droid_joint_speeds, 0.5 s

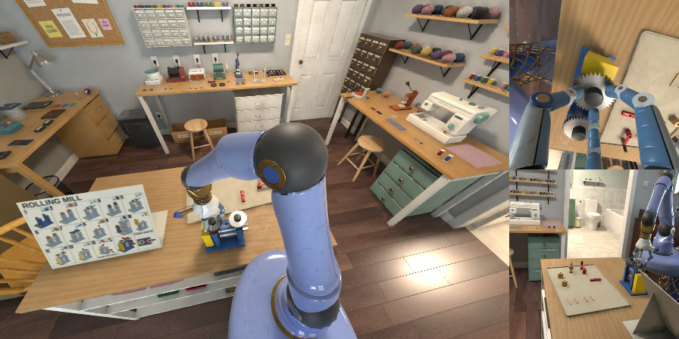R joints -21 18 21 118 -9 46 59, 361 246 179, 1 0 -100, 98 -20 1, 38, tips 0 -27 147, 23 14 147, -24 13 147. Torso joints 579. Base. Camera 19 137 785, 69 -12 -72, -17 -98 0

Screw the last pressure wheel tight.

[0.41, 0.07, 0.48, 0.00, -0.22, 0.04, -1.91, 0.73, 0.000, 0.000, 0.000, 0.000, 0.000, 0.000, 0.000, 0.000, 0.000, 0.000, 0.000, 0.000, 0.000]
